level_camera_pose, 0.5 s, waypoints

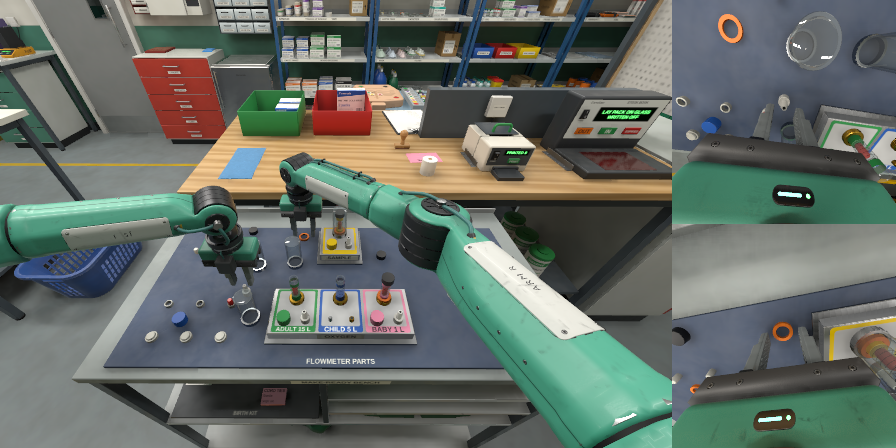R -95 544 581, 0 100 -3, 100 0 -1, 42. L -221 511 382, 0 100 1, 100 0 -1, 30. Base. Head 0 41. Camera 577, 0 66 75, 100 0 0
R476636395500600497600500499042 L445628346500600501600500499030 B500500500 E500500

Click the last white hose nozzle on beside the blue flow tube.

L445635346500600501600500499030
